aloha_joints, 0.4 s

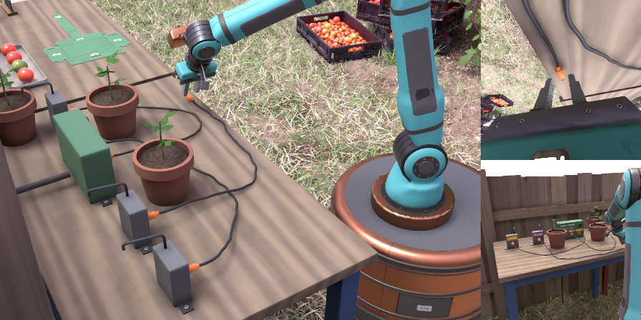R joints 36 7 107 -30 55 77, 569 -483 841, -6 -47 -88, 99 -13 0, 30. Camera 1392 873 1661, -49 -66 -57, -79 61 -2
[0.627, 0.129, 1.864, -0.532, 0.960, 1.343, 0.27]

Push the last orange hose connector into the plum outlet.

[0.629, 0.135, 1.870, -0.534, 0.945, 1.339, 0.27]
